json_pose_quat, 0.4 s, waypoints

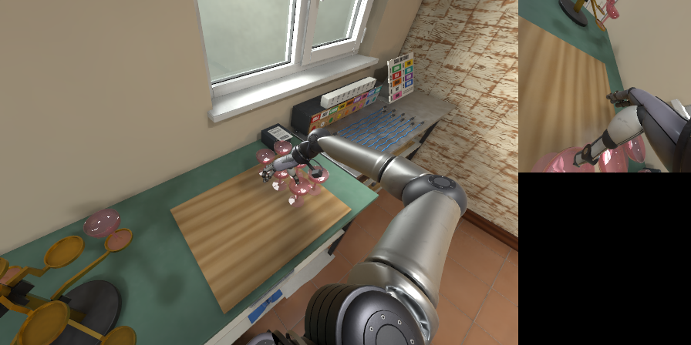R 450 -394 160, 0 0 -100, 69 73 1, 81, tips 13 -18 100, 18 95 102, 4 96 102, -10 97 99. Base. Head -37 46. Camera 115 -51 695, 56 -41 -72, -60 -80 0
{"arm": {"position": [0.450, -0.394, 0.160], "rotation": [0.001, 0.369, 0.929, 0.003], "gripper": 0.081, "thumb": [0.013, -0.018, 0.100], "index": [0.018, 0.095, 0.102], "middle": [0.004, 0.096, 0.102], "ring": [-0.010, 0.097, 0.099]}, "base": [0.000, 0.000, 0.000], "head": [-0.641, 0.802]}

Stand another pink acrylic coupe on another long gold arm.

{"arm": {"position": [0.419, -0.463, 0.152], "rotation": [0.001, 0.383, 0.924, -0.001], "index": [0.018, 0.098, 0.100], "middle": [0.004, 0.097, 0.102], "ring": [-0.010, 0.096, 0.099]}}
